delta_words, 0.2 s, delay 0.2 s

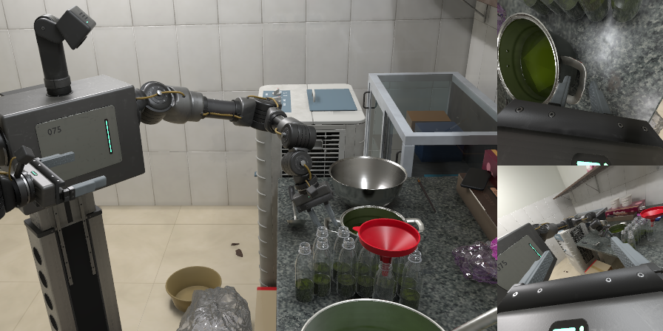R -360 453 984, 68 7 73, 72 18 -68, 110. L 206 816 1325, 42 88 -23, -89 45 6, 36. Camera 1728, -1 42 91, 100 3 0

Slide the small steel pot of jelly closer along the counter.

R right 0 L down 2 tipaway 0 close 36
